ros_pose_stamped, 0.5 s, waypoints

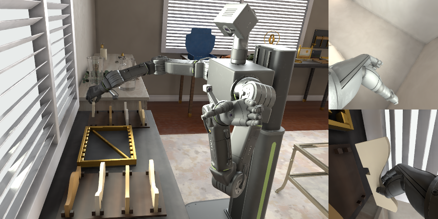R 699 -334 872, 12 -63 -77, 98 19 -1, 7, tips 14 30 105, 17 50 106, 3 48 105, -10 47 102, -23 45 92. L 352 507 1147, 67 72 17, 71 -57 -41, 81, tips 13 10 103, 18 -89 104, 3 -90 105, -11 -90 102, -24 -88 86. Base. Camera 592 966 1331, -19 -91 -36, -98 19 6
right_pose: {position: {x: 0.6993, y: -0.3340, z: 0.8721}, orientation: {x: 0.596, y: 0.727, z: -0.220, w: 0.260}}
right_gripper: {position: 0.0069}
right_thumb: {thumb_x: 0.0142, thumb_y: 0.0296, thumb_z: 0.1046}
right_index: {index_x: 0.0172, index_y: 0.0499, index_z: 0.1057}
right_middle: {middle_x: 0.0030, middle_y: 0.0485, middle_z: 0.1054}
right_ring: {ring_x: -0.0103, ring_y: 0.0470, ring_z: 0.1016}
right_little: {little_x: -0.0229, little_y: 0.0452, little_z: 0.0922}
left_pose: {position: {x: 0.3516, y: 0.5074, z: 1.1472}, orientation: {x: -0.633, y: -0.126, z: -0.619, w: 0.447}}
left_gripper: {position: 0.0806}
left_thumb: {thumb_x: 0.0126, thumb_y: 0.0103, thumb_z: 0.1033}
left_index: {index_x: 0.0177, index_y: -0.0890, index_z: 0.1043}
left_middle: {middle_x: 0.0033, middle_y: -0.0895, middle_z: 0.1053}
left_ring: {ring_x: -0.0106, ring_y: -0.0901, ring_z: 0.1021}
left_little: {little_x: -0.0236, little_y: -0.0879, little_z: 0.0857}
base: {forward: 0.0000, left: 0.0000, turn_left: 0.000}

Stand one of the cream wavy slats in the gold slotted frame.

right_pose: {position: {x: 0.6819, y: -0.2434, z: 0.9185}, orientation: {x: 0.426, y: 0.843, z: -0.164, w: 0.285}}
right_gripper: {position: 0.0000}
right_thumb: {thumb_x: 0.0135, thumb_y: 0.0450, thumb_z: 0.0991}
right_index: {index_x: 0.0170, index_y: 0.0395, index_z: 0.1024}
right_middle: {middle_x: 0.0040, middle_y: 0.0444, middle_z: 0.1033}
right_ring: {ring_x: -0.0103, ring_y: 0.0458, ring_z: 0.1010}
left_pose: {position: {x: 0.3515, y: 0.5071, z: 1.1475}, orientation: {x: -0.633, y: -0.126, z: -0.620, w: 0.447}}
base: {forward: -0.0003, left: 0.0002, turn_left: 0.000}
